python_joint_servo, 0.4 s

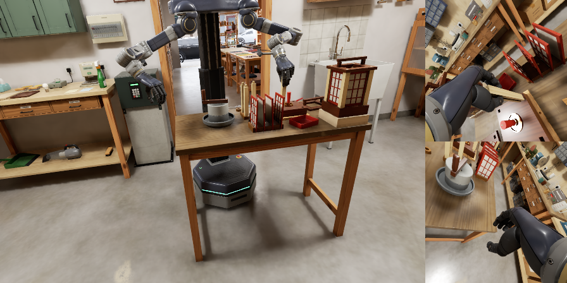R joints 89 68 -81 64 103 -80 -81, 405 -508 1004, 0 0 -100, 64 77 0, 43, tips 15 18 124, 21 76 125, 4 77 125, -12 77 122, -27 79 109. L joints 51 66 -100 104 32 -63 48, 513 159 1002, 6 11 -99, -97 25 -4, 16, tips 14 -28 124, 23 -59 125, 6 -59 126, -10 -43 56, -22 -41 51. Torso joints 709. Base. Camera 1555 -679 1303, -84 32 -43, 39 92 -8
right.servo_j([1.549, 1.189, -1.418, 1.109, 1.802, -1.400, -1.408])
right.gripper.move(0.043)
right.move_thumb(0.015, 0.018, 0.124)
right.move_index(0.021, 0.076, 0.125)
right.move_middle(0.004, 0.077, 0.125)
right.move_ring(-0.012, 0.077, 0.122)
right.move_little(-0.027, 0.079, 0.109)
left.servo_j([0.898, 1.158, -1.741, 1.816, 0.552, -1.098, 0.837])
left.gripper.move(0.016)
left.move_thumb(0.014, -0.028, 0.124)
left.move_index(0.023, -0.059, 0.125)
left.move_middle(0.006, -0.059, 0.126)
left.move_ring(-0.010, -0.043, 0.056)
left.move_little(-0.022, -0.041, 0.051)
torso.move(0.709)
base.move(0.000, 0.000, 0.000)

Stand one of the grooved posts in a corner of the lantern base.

right.servo_j([1.546, 1.190, -1.418, 1.108, 1.803, -1.400, -1.406])
right.move_middle(0.004, 0.076, 0.125)
right.move_little(-0.027, 0.078, 0.109)
left.servo_j([0.879, 1.149, -1.752, 1.784, 0.547, -1.096, 0.833])
left.gripper.move(0.001)
left.move_thumb(0.018, -0.048, 0.118)
left.move_index(0.022, -0.049, 0.122)
left.move_middle(0.006, -0.050, 0.122)
left.move_ring(-0.011, -0.043, 0.055)
left.move_little(-0.021, -0.041, 0.051)
